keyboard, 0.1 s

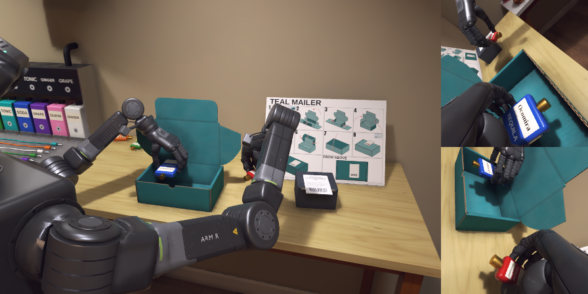R 96 481 904, 8 99 6, -58 0 82, 35, tips 15 21 125, 21 70 125, 4 71 125, -13 70 121, -28 67 110. L -179 511 1008, 2 99 10, -97 0 25, 61, tips 15 -9 124, 21 -85 125, 4 -85 125, -13 -85 122, -28 -82 110. Base. Camera 608, -1 40 92, 100 2 0

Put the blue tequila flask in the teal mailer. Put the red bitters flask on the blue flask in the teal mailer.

R> x15 L> f18 w1 x14
